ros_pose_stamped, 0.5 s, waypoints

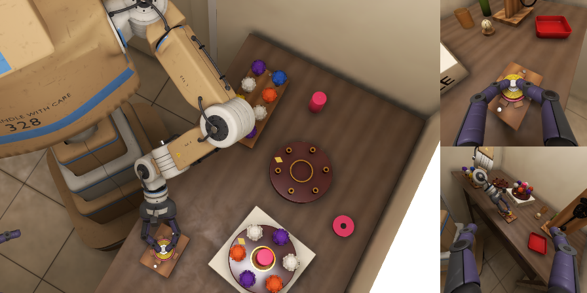R 361 -210 285, 29 83 -48, 95 -20 23, 126, tips 0 -74 146, 0 74 147. L 440 71 47, 72 -30 -63, -39 -92 0, 8, tips 0 12 146, 0 -13 147. Base. Camera 608 156 1422, -24 12 -96, 46 89 0
right_pose: {position: {x: 0.3609, y: -0.2104, z: 0.2848}, orientation: {x: -0.629, y: -0.587, z: -0.451, w: 0.239}}
right_gripper: {position: 0.1261}
right_thumb: {thumb_x: 0.0000, thumb_y: -0.0744, thumb_z: 0.1461}
right_index: {index_x: 0.0000, index_y: 0.0736, index_z: 0.1467}
left_pose: {position: {x: 0.4396, y: 0.0706, z: 0.0470}, orientation: {x: 0.885, y: -0.178, z: 0.422, w: 0.086}}
left_gripper: {position: 0.0078}
left_thumb: {thumb_x: 0.0000, thumb_y: 0.0117, thumb_z: 0.1459}
left_index: {index_x: 0.0000, index_y: -0.0127, index_z: 0.1466}
base: {forward: 0.0000, left: 0.0000, turn_left: 0.000}

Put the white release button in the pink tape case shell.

right_pose: {position: {x: 0.3608, y: -0.2105, z: 0.2848}, orientation: {x: -0.629, y: -0.587, z: -0.451, w: 0.238}}
left_pose: {position: {x: 0.4394, y: 0.0705, z: 0.0470}, orientation: {x: 0.885, y: -0.179, z: 0.422, w: 0.086}}
left_gripper: {position: 0.0244}
left_thumb: {thumb_x: 0.0000, thumb_y: 0.0204, thumb_z: 0.1457}
left_index: {index_x: 0.0000, index_y: -0.0202, index_z: 0.1466}
